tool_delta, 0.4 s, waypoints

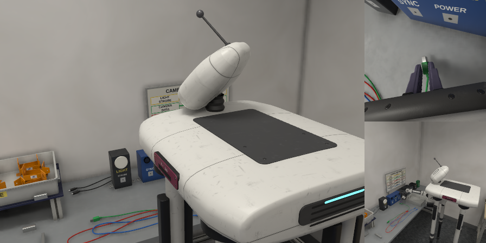R -87 790 1453, -54 84 6, 51 26 82, 14. Base. Camera 838, -1 32 95, 100 3 0

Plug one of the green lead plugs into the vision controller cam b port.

R512500482481502497496 B500500500
